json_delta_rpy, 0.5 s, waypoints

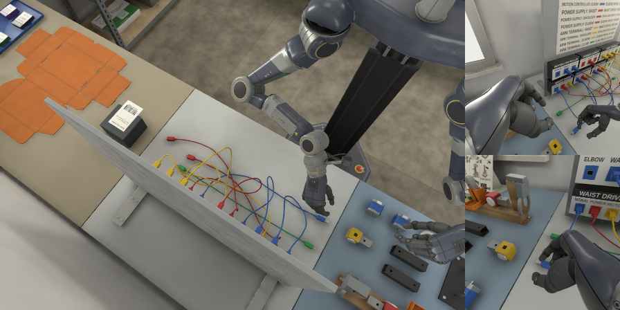R 395 65 64, -5 60 -80, 100 7 -1, 12, tips 15 27 125, 15 66 125, 7 43 74, -10 40 66, -21 39 60. L 422 223 272, -2 -62 -79, -95 25 -17, 12, tips 15 -27 125, 15 -66 125, 6 -43 74, -10 -40 66, -22 -39 59. Base. Camera 736 -63 1056, -31 -23 -92, -54 84 -3

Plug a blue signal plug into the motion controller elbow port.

{"right": {"position": {"x": 16.2, "y": -7.7, "z": -5.6}, "rotation": {"roll": -0.3, "pitch": -0.3, "yaw": -0.1}, "thumb": {"thumb_x": 0.6, "thumb_y": -0.3, "thumb_z": -0.4}, "index": {"index_x": -0.1, "index_y": -0.2, "index_z": 0.0}, "middle": {"middle_x": 0.0, "middle_y": 0.1, "middle_z": 0.2}, "ring": {"ring_x": 0.0, "ring_y": 0.0, "ring_z": 0.1}, "little": {"little_x": 0.1, "little_y": -0.7, "little_z": -0.1}}, "left": {"position": {"x": -0.3, "y": -0.7, "z": 0.5}, "thumb": {"thumb_x": -0.1, "thumb_y": 0.0, "thumb_z": 0.0}, "index": {"index_x": -0.2, "index_y": 0.2, "index_z": -0.1}, "middle": {"middle_x": -0.1, "middle_y": -0.1, "middle_z": 0.2}, "ring": {"ring_x": -0.1, "ring_y": -0.2, "ring_z": -0.1}, "little": {"little_x": 0.3, "little_y": 0.5, "little_z": -0.4}}, "base": {"forward": 0.1, "left": 0.0, "turn_left": 0.0}}
